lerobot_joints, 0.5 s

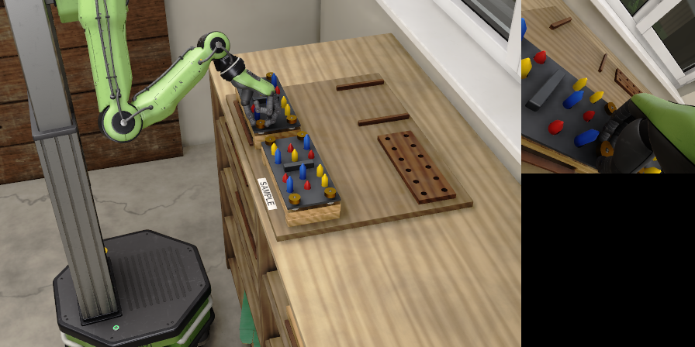R joints -11 29 133 -92 26, 384 -314 92, -7 -23 -97, 95 -30 0, 18, tips 15 30 124, 24 62 125, 6 63 125, -10 40 65. Torso joints 834. Base. Camera -39 -1755 1060, 22 77 -60, 95 -30 -4
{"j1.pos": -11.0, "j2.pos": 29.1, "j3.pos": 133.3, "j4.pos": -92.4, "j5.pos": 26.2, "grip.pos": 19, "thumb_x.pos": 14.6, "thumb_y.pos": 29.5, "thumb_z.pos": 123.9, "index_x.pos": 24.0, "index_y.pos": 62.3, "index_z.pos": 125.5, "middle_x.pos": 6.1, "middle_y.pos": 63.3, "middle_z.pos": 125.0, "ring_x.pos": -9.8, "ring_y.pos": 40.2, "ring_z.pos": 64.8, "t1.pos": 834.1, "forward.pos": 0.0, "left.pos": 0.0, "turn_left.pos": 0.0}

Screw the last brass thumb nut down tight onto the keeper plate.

{"j1.pos": -10.3, "j2.pos": 29.4, "j3.pos": 132.8, "j4.pos": -95.2, "j5.pos": 37.0, "grip.pos": 1, "thumb_x.pos": 19.0, "thumb_y.pos": 60.6, "thumb_z.pos": 111.6, "index_x.pos": 20.9, "index_y.pos": 44.8, "index_z.pos": 119.2, "middle_x.pos": 5.0, "middle_y.pos": 47.8, "middle_z.pos": 118.8, "ring_x.pos": -9.8, "ring_y.pos": 40.2, "ring_z.pos": 58.9, "t1.pos": 834.1, "forward.pos": 0.0, "left.pos": 0.0, "turn_left.pos": 0.0}
